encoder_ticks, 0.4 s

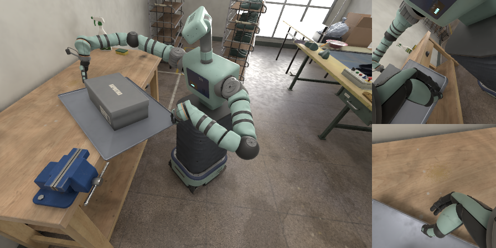R joints 101 83 -89 59 -94 90 -105, 632 -473 948, 33 65 -68, -5 -71 -70, 34, tips 13 16 104, 17 62 105, 3 62 106. L joints 62 67 -44 136 117 -69 -9, 353 83 874, 5 -12 -99, 22 97 -11, 0, tips 15 -34 103, 19 -45 105, 4 -41 104. Torso joints 149. Camera 770 634 1490, -50 -55 -67, -78 62 7
3201,2990,1033,2722,980,3072,849,34,13,16,104,17,62,105,3,62,106,2754,2807,1547,3595,3379,1264,1941,0,15,-34,103,19,-45,105,4,-41,104,149

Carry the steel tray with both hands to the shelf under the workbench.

3117,3081,1059,2813,1076,3046,890,34,13,16,105,17,62,105,3,62,106,2729,2805,1550,3596,3357,1276,1915,0,12,-56,92,16,-29,98,3,-39,103,149
